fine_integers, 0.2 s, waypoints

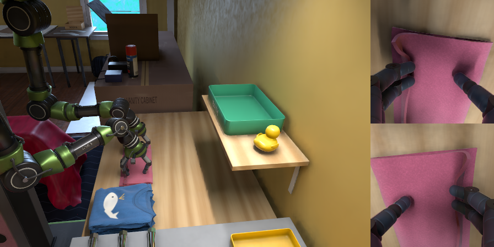R 432 16 25, -8 0 -100, -100 0 8, 55, tips 0 -39 145, 12 32 146, -12 35 145. L 429 172 25, -8 0 -100, 100 5 -8, 54, tips 0 39 145, 12 -32 146, -12 -32 146. Base. Camera 525 -840 776, 12 85 -51, 99 -12 2
43172,1590,2540,21811,-21819,-910,5537,0,-3917,14485,1152,3209,14584,-1152,3451,14545,42872,17208,2517,-21220,-22365,869,5429,0,3942,14518,1152,-3189,14586,-1151,-3206,14637,0,0,0

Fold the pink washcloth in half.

42663,1503,2333,21845,-21849,-833,7604,0,-4860,14589,1151,4370,14691,-1152,4767,14655,42414,17183,2359,-21249,-22383,826,7389,0,4784,14515,1152,-4534,14634,-1151,-4353,14635,-2,3,2
